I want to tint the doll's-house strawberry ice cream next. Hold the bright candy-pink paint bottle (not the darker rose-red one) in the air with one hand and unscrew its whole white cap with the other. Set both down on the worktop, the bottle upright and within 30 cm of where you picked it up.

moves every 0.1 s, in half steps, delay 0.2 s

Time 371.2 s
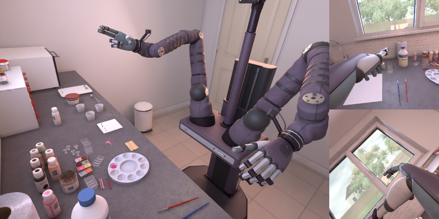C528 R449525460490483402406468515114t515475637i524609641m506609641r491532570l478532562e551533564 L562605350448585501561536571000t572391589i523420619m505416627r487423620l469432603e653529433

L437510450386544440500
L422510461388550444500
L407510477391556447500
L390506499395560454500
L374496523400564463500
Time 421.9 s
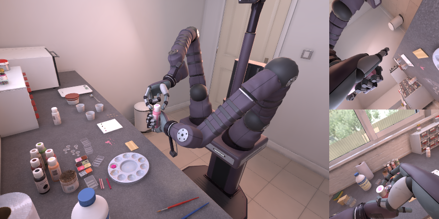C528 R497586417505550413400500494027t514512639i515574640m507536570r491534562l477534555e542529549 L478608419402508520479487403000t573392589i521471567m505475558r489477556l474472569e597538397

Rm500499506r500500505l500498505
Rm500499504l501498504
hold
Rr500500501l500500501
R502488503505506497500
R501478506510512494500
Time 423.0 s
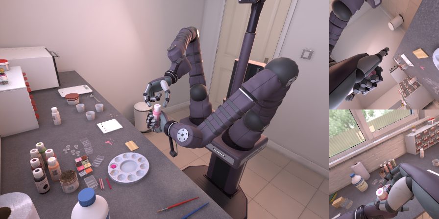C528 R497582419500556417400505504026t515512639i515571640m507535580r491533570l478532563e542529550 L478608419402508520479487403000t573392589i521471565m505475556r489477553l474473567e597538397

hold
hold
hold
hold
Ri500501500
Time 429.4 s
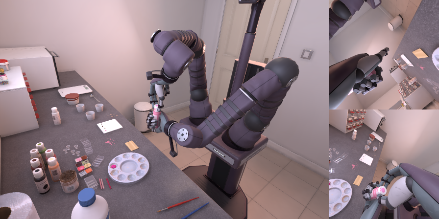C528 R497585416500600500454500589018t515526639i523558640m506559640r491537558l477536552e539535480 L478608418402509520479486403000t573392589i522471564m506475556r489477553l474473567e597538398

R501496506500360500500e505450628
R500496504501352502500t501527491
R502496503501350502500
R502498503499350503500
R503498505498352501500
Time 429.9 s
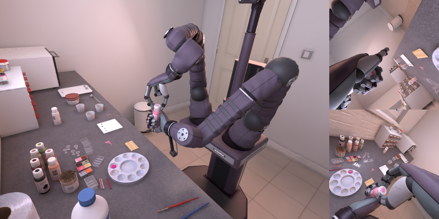C528 R497585416501600501403500526017t515526639i524558640m505558640r491537558l477536552e539526504 L478608419402509520479486403000t573392589i522471564m506475556r489477553l474473567e597538398

R503496505498360501500
R503496505498368501500
R500496504497394502500
R499496503496434500500
R499496503496468500500
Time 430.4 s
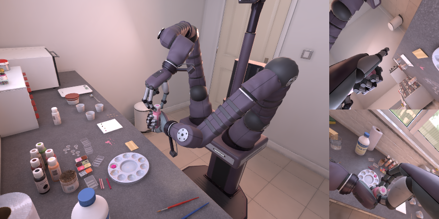C528 R497585416500600502424501435017t515526639i524558640m505559640r491537558l477536552e535526524 L478608419402508520479486403000t573392589i522471564m506475556r489477553l474473567e597538398

Rt500527490
hold
hold
hold
R501498502t499514496i499493498m500493497
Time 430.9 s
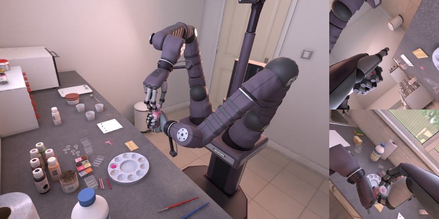C528 R497585416499600500439499421017t515527639i524558640m505559640r491537558l477536552e535526527 L478608419402509520479487403000t573392589i522471564m506475556r489477553l474473567e597538398

R498496501t500499500i500499500m500499500
Rt500498500i500502500m500502500
R501498502502506499500t500497500i500504500m500504500
R501498502502532499500t499492500i500509500m500509500r500498503l500499502
R503498501500566500500t499490500i499510500m501507500r500498506l500498505
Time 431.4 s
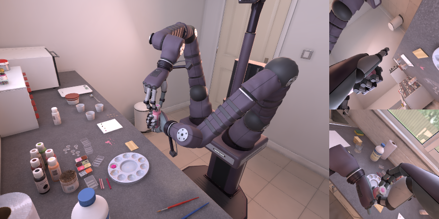C528 R497585416500600500439500421022t516524639i524561640m505561640r491537558l477536552e535526527 L478608419402509520479487403000t573392589i522471564m506475556r489477553l474473567e597538398

R503498501500596500500t500494500i500505500r500498506l500498505
R503498501499620503500r500499507l500499506
R500496500499634503500t500501500i500498500r500498506l501498505
R500496500500644504500l501498504
R500496500500648504500r500499502
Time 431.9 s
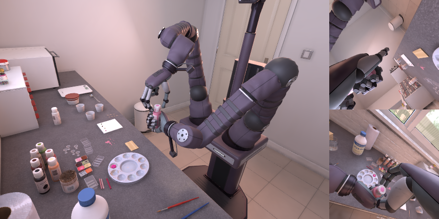C528 R497585417501600500404501471038t515516639i524569640m506568640r491533568l477533560e536525516 L478608418402508520479487403000t573392589i522471564m506475556r489477553l474473567e597538397

R503498501502650503500
R504498502502642503500r500500501l500500501
R504500502501624502500e504540380
R504500502503606501500
R504500502503592501500e505538415
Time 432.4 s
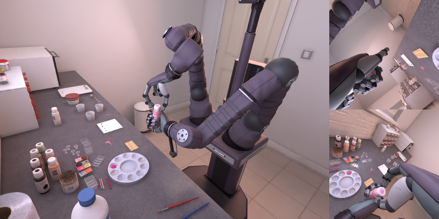C528 R497585416500600499423500564037t515516639i524568640m506568640r491532570l478532563e537530491 L478608418402508520479487403000t573392589i522471564m506475556r489477553l474473567e597538397

R504498502502566499500
R503498501500538500500
R501498502500516500500
hold
hold
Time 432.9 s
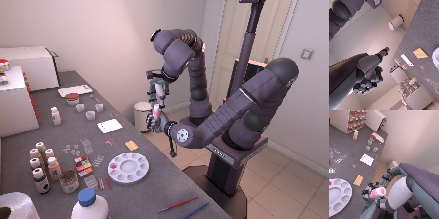C528 R497585416499600500456500590037t515516639i524568640m506568640r491532570l478532563e538535480 L478608418402508520479487403000t573392589i522471564m506475556r489477553l474473567e597538397

hold
hold
R502498503
hold
R500500504
hold
hold
R501498502
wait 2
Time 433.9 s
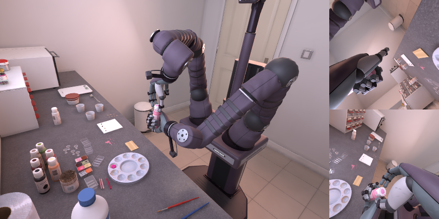C528 R497585416500600500457500590037t515516639i524568640m506568640r491532570l478532563e538535480 L478608418402508520479487403000t573392589i522471564m506475556r489477553l474473567e597538397

Rt500503500i500497500m500497500
Rt500512500i500489500m500489500
Ri500489500m500489500
Rt500508499i499498499m500498499r500500499l500500499
Rt502521493i498495496m500495495r500500496l500500497
Rt504537485i497486492m499487491
Rt505540482i497481492m499483491r500500496l500500497
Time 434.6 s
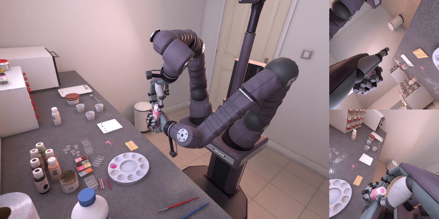C528 R497585416500600500457500590021t515524640i523560640m506560640r491532569l478532562e538535479 L478608419402508520479487403000t573392589i522471564m506475556r489477553l474473567e597538398

Rt505541482i497478491m499480491r500501496l500501497
Rt505541482i497477491m500479491l500501497
Rt504541482r500501497l500501497
R500498504500498500500t504539483i497480492m501482492r500501497l500501497
R500498504500464500500t503536486i497483493m500484493r500501497l500501497e513484525
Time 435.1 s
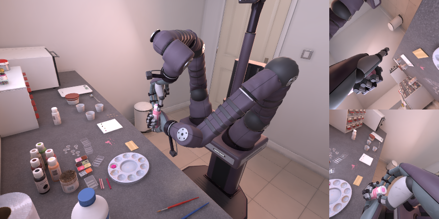C528 R497585416500600500457500590016t516527639i523558639m505558639r491533563l478533557e538535479 L478608419402509520479486403000t573392589i522471564m506475556r489477553l474473567e597538398

R499498505500420500500t502531488i498485494m500487494r500501497l500501497
R499498505500382500500t501527491i498487495m500489495r500501497
R500498504500362500500t500525492i498489496m501490496r500502498l499501499
R500498504500354500500t500523493i498490496m501491496l499502499
R500498504499352503500t499522493m501492497
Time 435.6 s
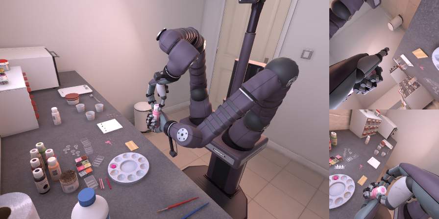C528 R497585416500600500424500565017t516526639i524558639m505558639r491535558l478534553e540530492 L478608419402509520479486403000t573392589i522471564m506475556r489477553l474473567e597538398

R500498504499350503500t500524492
R500498504498350501500t500528491i497488496m500490496
R500498504498358501500t501530489i497487495m500488494
R500498504498366501500t501531488i497486494
R500498504497388502500m499487494
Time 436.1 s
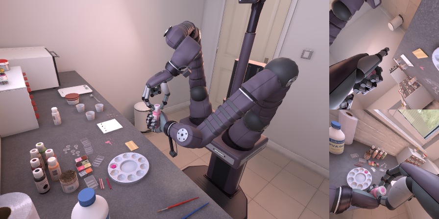C528 R497585416501600502405501469018t516526639i524558640m506558639r491537557l477536552e536525518 L478608419402509520479487403000t573392589i522471564m506475556r489477553l474473567e597538397

R500498504497426502500t501532489i497485494
R499498503t501531488m500486493
Rt500531489
Rt500529489m500487494
Rt500528490i498486494
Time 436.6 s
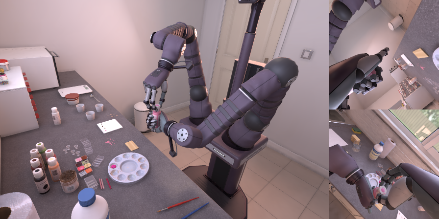C528 R497585416499600501438500422017t516527639i524559640m506559639r491537557l477536552e535526527 L478608419402508520479487403000t573392589i522471564m506475556r489477553l474473567e597538397

Rt500526491i498487495m499488495
Rt500516495i498492497m500493497
R499498503t500503500i499499500m500499500
Rt500498500i500502500m501502500
Rt500497500i500504500m500504500
R499498503500512500500t500491500i500508500m500508500r500499502l500499502
R501498502500542500500t500490500i500509500m500508500r500498506l500498505
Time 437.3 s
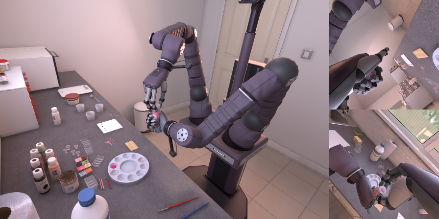C528 R497585416499600500439500421021t515524639i524561640m506560640r491537557l477536552e534526527 L478608419402508520479487403000t573392589i522471564m506475556r489477553l474473567e597538397

R503498501500574500500t500494500i500504500m501504500r500498506l500498505
R503498501498604501500m500501500r500499507l500499506
R502496499498624501500i500499501m500500501r500498506l501498505
R500496500499638503500r500498505l501498504
R500496500500646504500l501499503e518510367
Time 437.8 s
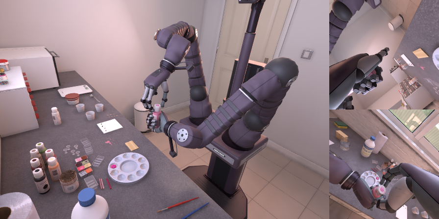C528 R497585417501600501413501451038t515515639i524568640m506568640r491534566l477534559e535526519 L478608418402508520479487403000t573392589i522471564m506475556r489477553l474473567e597538397

R501498502502650503500
R503498501502650503500r500500501l500500501
R505498501502636503500
R505498501502616503500
R504498502503598501500e499538409
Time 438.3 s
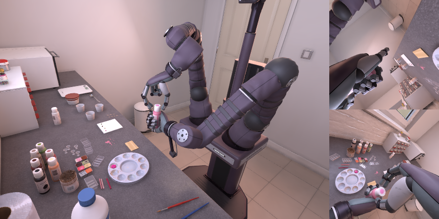C528 R496585416501600499411501546038t515515639i524568641m506568641r491532570l478532563e537529493 L478608418402508520479487403000t573392589i522471564m506475556r489477553l474473567e597538397

R502500503502584499500e504536422
R501500502502560499500
R503498501
hold
R502498503
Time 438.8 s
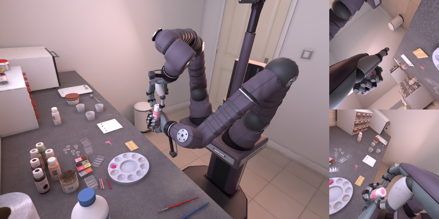C528 R497585416500600500454500589038t515515639i524568641m506568641r491532570l478532563e538535480 L478608418402508520479487403000t573392589i522471564m506475556r489477553l474473567e597538397

hold
hold
Rt500504501i500494500m500495500
Rt500512501i500488500m500488500
Ri500492500
Rt500500499i500494500m500495500
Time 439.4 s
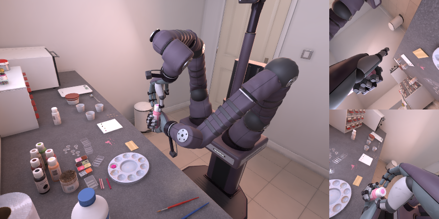C528 R497585416500600501457499590032t515518640i524565641m506565641r491532570l478532563e538536479 L478608418402508520479487403000t573392589i522471564m506475556r489477553l474473567e597538397

Rt501506498i499497499m500499499
Rt502519494i498491496m500493495r500500497l500500497
Rt503533490i497487494m499487493r500500496
Rt504539485i497483491m499484491l500500497
Rt503539485i497482492m499484492r500501496l500500497
